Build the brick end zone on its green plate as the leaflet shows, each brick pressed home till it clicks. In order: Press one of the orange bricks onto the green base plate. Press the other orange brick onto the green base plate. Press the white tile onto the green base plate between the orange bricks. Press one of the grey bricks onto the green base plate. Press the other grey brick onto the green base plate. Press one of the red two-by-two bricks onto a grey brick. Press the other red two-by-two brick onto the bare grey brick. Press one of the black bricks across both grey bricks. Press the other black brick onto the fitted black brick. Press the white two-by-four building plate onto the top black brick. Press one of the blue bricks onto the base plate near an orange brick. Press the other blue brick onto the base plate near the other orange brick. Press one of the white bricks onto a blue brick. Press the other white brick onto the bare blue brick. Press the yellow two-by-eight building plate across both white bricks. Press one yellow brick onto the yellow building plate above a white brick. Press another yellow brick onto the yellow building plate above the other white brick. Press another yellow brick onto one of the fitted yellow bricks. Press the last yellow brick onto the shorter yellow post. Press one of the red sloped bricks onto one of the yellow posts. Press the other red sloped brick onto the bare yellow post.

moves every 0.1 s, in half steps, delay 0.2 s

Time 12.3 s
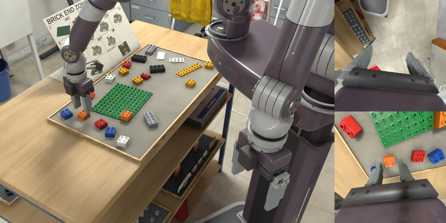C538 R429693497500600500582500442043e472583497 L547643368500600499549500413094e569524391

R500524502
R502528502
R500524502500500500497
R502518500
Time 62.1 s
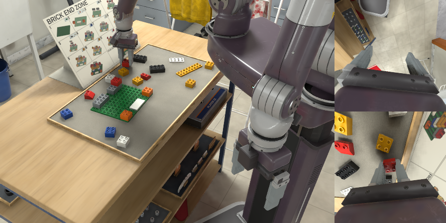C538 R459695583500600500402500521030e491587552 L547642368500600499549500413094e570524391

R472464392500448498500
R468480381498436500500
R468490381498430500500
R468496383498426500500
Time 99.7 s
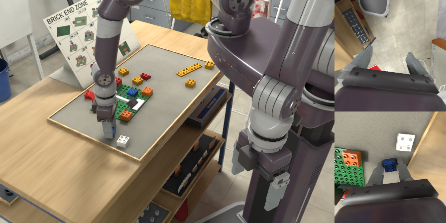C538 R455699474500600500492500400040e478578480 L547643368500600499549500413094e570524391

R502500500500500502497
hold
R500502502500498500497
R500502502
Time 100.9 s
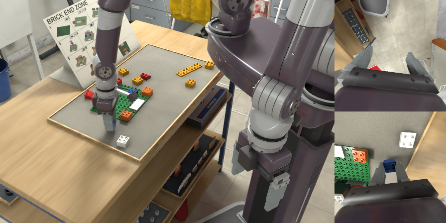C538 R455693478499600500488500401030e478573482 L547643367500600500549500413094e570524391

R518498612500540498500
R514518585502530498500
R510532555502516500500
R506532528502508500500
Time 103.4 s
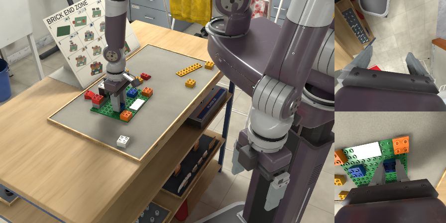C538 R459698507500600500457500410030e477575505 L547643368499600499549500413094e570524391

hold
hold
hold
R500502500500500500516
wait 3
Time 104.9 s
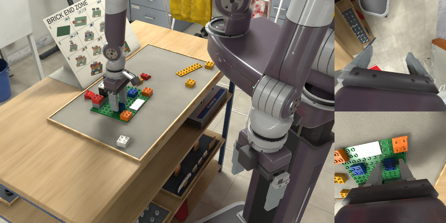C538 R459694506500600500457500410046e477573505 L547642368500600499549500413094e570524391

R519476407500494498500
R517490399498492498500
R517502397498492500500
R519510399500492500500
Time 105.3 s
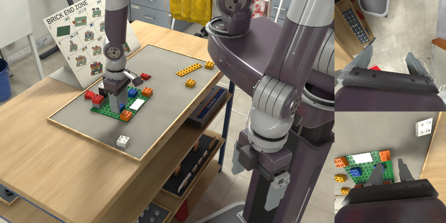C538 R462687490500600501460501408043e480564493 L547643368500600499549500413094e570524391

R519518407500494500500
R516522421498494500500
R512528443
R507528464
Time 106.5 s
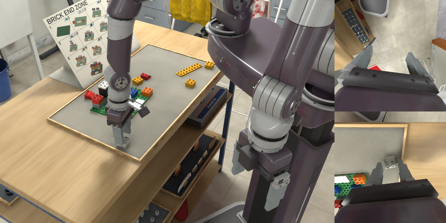C538 R467695462500600500466500406043e484571470 L547643368499600499549500413094e570524391

R502518500
R500510500500500502497
hold
R502502500500500500497
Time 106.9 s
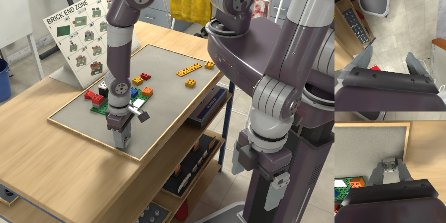C538 R467699462500600501466500406037e483576469 L547643368500600499549500413094e570524391

hold
R502500502498500500497
hold
R502502500500500500497
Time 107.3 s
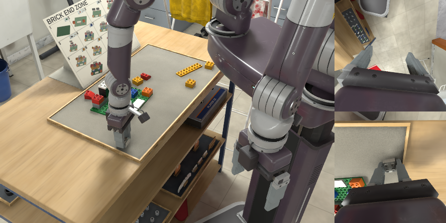C538 R467700462500600500466500406031e483576469 L547643368500600499549500413094e570524391

hold
hold
R501476512500500500490
R502450530500502500490
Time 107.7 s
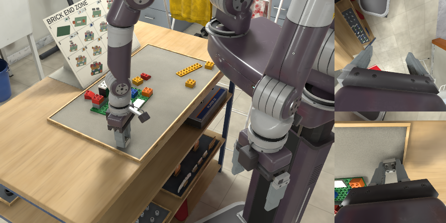C538 R467700462500600500466500406031e483576469 L547643368500600499549500413094e570524391

R503450568500502500490
R507462603500504500500
R508472621500506500500
R509480625
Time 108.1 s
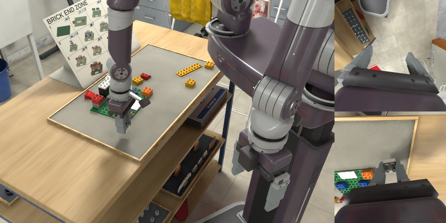C538 R467690476499600499464499407030e483566480 L547643367499600500549500413094e570524391

R507486625502506500500
R509492625502506498500
R509498627500506498500
R507504623500506500500
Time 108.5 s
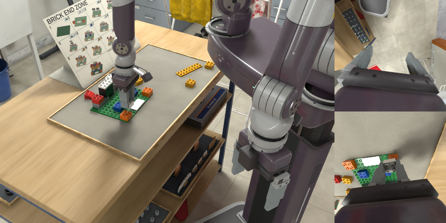C538 R469686500499600500461499408030e482562497 L547643368499600500549500413094e570524391

R507512603
R507518577502502500500
R505522546
R502520522
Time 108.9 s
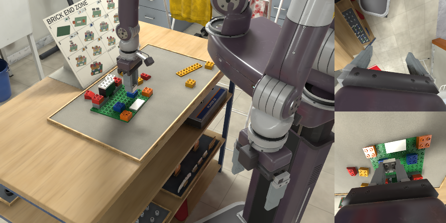C538 R470688524500600499458499409030e484563518 L547642368499600500549500413094e570524391

R501514508
hold
hold
hold
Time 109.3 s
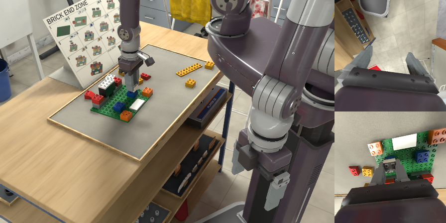C538 R470691528500600500457500409030e484567523 L547643368499600499549500413094e570524391

R500504500
R498506500
R498510502
R498512502
R498512502
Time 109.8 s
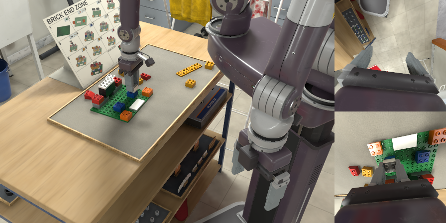C538 R470691528500600500457500409030e484567523 L547643368499600499549500413094e570524391

R500514500
R502516500
R502520500
hold
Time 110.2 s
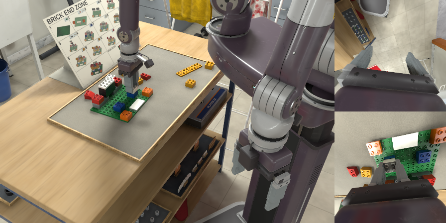C538 R470693529500600500458500409030e483569523 L547643368499600499549500413094e570524391

hold
R502510500
R502502500
hold
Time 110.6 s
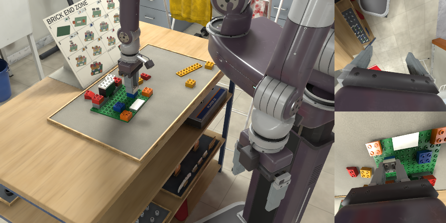C538 R470693529500600500458500409030e483570523 L547643367499600500549500413094e570524391

hold
hold
R502502500500500500516
hold
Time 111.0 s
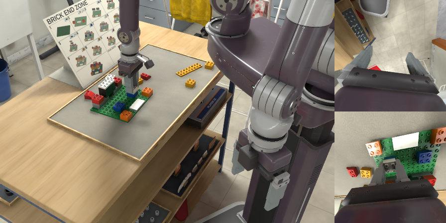C538 R470693529500600500458500409030e483569523 L547643368500600499549500413094e570524391

hold
R500500500
hold
hold
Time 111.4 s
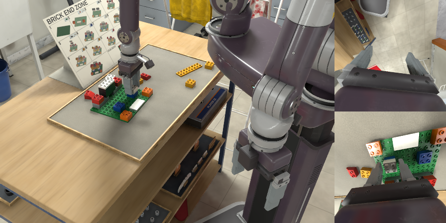C538 R470694529500600500457500409046e483569523 L547642368500600499549500413094e570524391

hold
R498472504500500500497
R489444511
R465442540500494500500
R441454568500490500500
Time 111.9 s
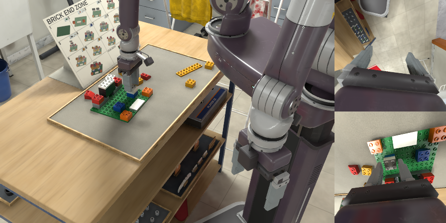C538 R469689529500600500458500409043e484567523 L547642368500600499549500413094e570524391

R428484585500486500500
R426516587500484500500
R434536578500488500500
R445546562502490502500
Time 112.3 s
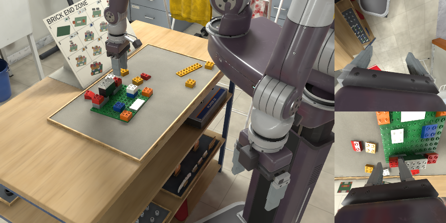C538 R456682544500600500465500406043e485563529 L547642368499600499549500413094e570524391

R465548542502494502500
R482544521
R493528508
hold
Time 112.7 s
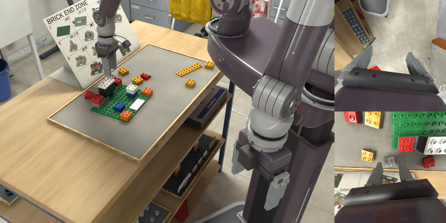C538 R446691556501600499471499404043e482578535 L547642368499600499549500413094e570524391

hold
R502500500
R502502500
R502512500500498500500
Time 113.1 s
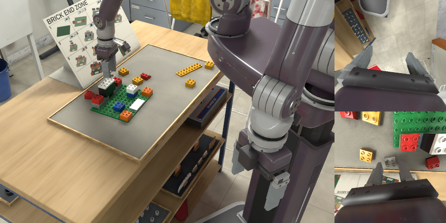C538 R445693557500600500471500404043e481582536 L547642368499600499549500413094e570524391

R500520498
R500524498
R502524498500500500497
R502518500
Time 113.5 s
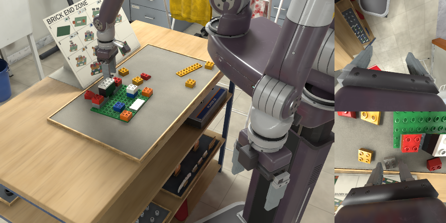C538 R445696557500600500472500404043e481584536 L547642368500600499549500413094e570524391

R502510500500500500497
hold
R502502498500500502497
hold
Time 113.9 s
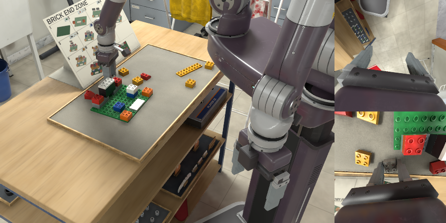C538 R445699557500600500472500404037e481587536 L547642368500600499549500413094e570524391

R502500500500500500497
R500500500
R500502500500500500497
hold
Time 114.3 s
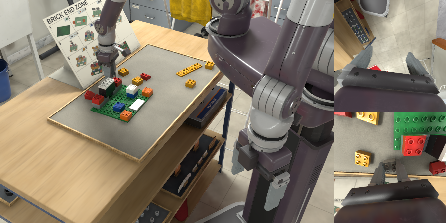C538 R445699556500600500472500404031e481587536 L547642368500600499549500413094e570524391

hold
R502472496502500500490
R505442488502500500490
R510420467500502500490
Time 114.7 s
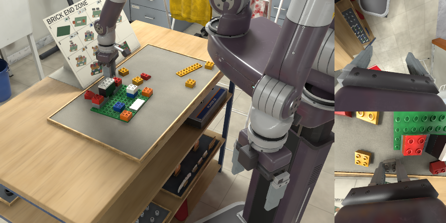C538 R445699556500600500472500404031e481587536 L547643368500600499549500413094e570524391

R518416441498504500500
R524432417498508498500
R529456400498510498500
R532478388498510498500
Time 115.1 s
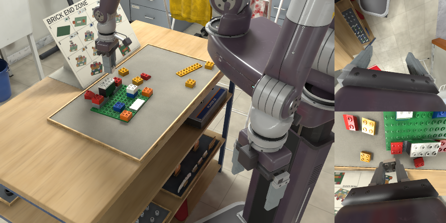C538 R448682547499600501470500405030e483570531 L547643368500600499549500413094e570524391

R534496386498512498500
R534522390498512498500
R533544400498510500500
R526550420500506500500
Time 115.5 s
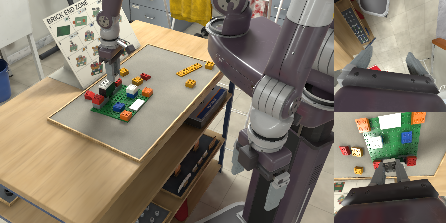C538 R455679523500600501462501408030e483559517 L547643368500600499549500413094e570524391

R520546441500504500500
R513536465
R507526484
R502514496
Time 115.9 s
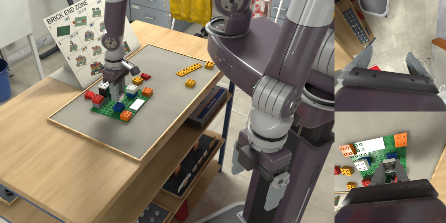C538 R459689508500600501458501409030e480565506 L547643368500600499549500413094e570524391

hold
hold
hold
R500504498
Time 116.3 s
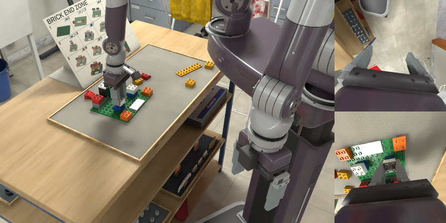C538 R460691507500600500458500409030e479568505 L547643368500600499549500413094e570524391

R500506500
R498510502
R498512502
R500512502
R500514500
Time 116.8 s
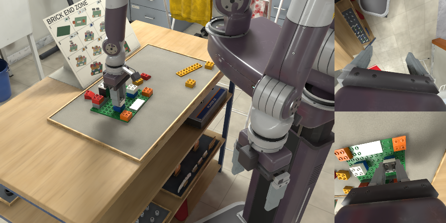C538 R459692507500600500458500409030e479569505 L547643368500600499549500413094e570524391

R500518500
R500520500
hold
R502518500500500500500
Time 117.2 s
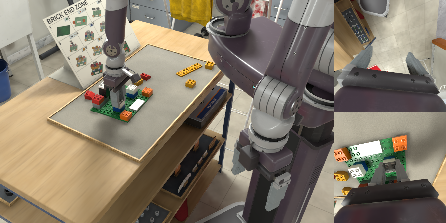C538 R459693507500600500457500410030e478570505 L547643368499600499549500413094e570524391

R500510500
R500504500
hold
R500502500
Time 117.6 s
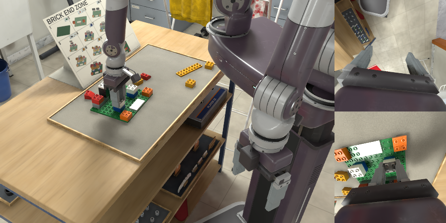C538 R459693507500600500457500410030e478570505 L547643368499600499549500413094e570524391

hold
hold
R500502500500500500516
hold
hold
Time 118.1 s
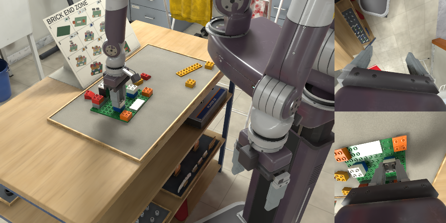C538 R459693507500600500457500410030e478570505 L547642368499600499549500413094e570524391

R502502500
hold
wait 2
R506472504500498500497
R513448513500496500500
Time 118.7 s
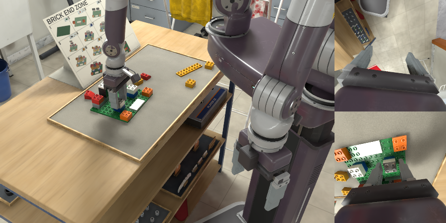C538 R459693507500600500457500410046e478570505 L547642368500600499549500413094e570524391

R543454543500486500500
R573474573500474500500
R586490588500464498500
R590498591500458498500
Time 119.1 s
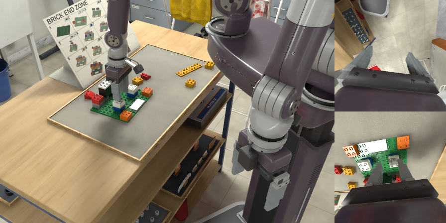C538 R463685511499600500462500407043e482562508 L547643367500600500549500413094e570524391

R590504589500454500500
R588506586498452500500
R586506590500450498500
R586508592502448498500
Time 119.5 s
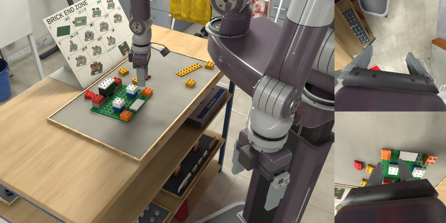C538 R482684530499600500492500400043e489559527 L547643368500600500549500413094e570524391

R586510590502450500500
R586512590502452500500
R586516590502454498500
R584520590502458498500
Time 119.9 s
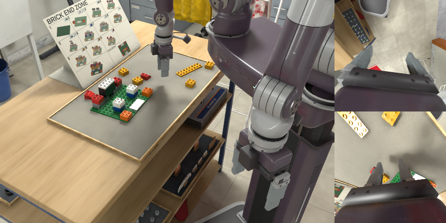C538 R501686550499600499530499405043e506561545 L547642368499600500549500413094e570524391

R576522584502464498500
R567524573502472498500
R550526554502482498500
R534526536502488498500
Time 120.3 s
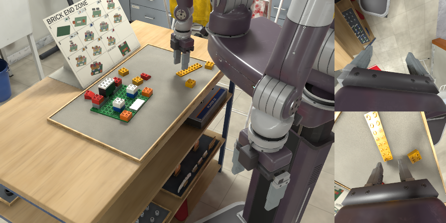C538 R519690568499600499558499419043e522565562 L547642368499600500549500413094e570524391

R517516521
hold
R502500502502500500500
hold
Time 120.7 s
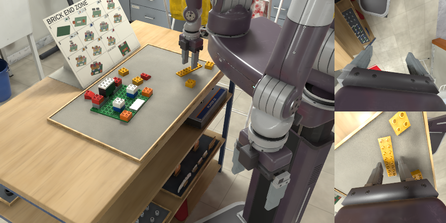C538 R527695577500600499566499425043e529570570 L547642368499600499549500413094e570524391

hold
R500512502
R500524504
R502528502
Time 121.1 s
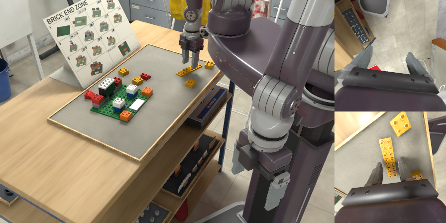C538 R528695577500600500566500425043e530570569 L547642368499600499549500413094e570524391

R502524500500500500497
R500516498
R500508500502500500497
R500504500
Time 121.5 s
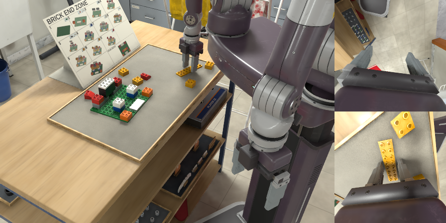C538 R528700578500600499566500425040e530575570 L547642368499600499549500413094e570524391

R500502500500500500497
hold
R500502500500500500497
hold
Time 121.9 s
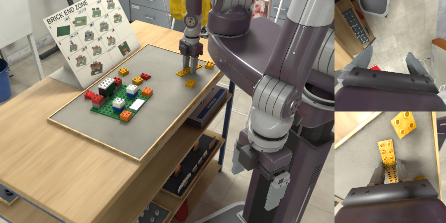C538 R528701578500600500566500425034e530576569 L547642368499600499549500413094e570524391

R500500498500500500497
hold
hold
R500472500500500500490
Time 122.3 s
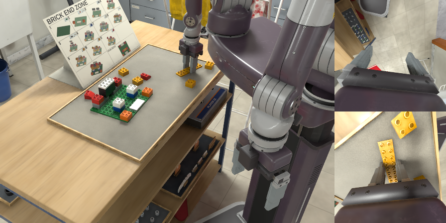C538 R528701578500600500566500425031e530576569 L547642368499600499549500413094e570524391

R494444496500500500490
R468440470500496500490
R440448440500492500500
R421462424500488500500
